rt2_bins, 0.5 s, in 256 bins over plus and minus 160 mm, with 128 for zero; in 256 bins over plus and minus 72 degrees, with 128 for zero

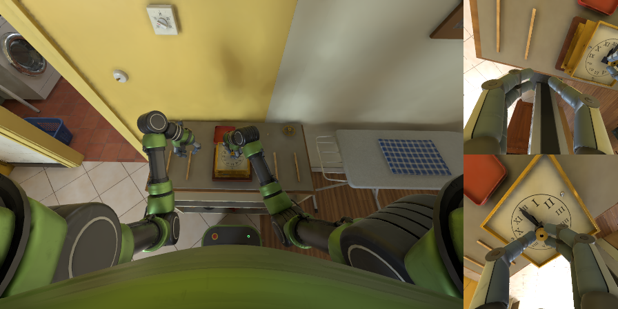R 505 -1 165, 0 -1 -100, -62 -78 1, 11, tips 0 -15 145, 12 13 146, -12 12 146. L 458 189 263, 0 0 -100, 15 -99 0, 23, tips 0 21 145, 12 -20 147, -12 -20 147. Base. Head 0 63. Camera 96 1 953, 45 0 -89, 0 -100 0

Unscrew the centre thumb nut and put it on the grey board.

0 127 128 128 128 127 227 255 128 131 127 128 126 128 128 127 127 128 128 128 128 128 128 207 128 128 128 128 128 128 128 128 128 128 128 128 128 128
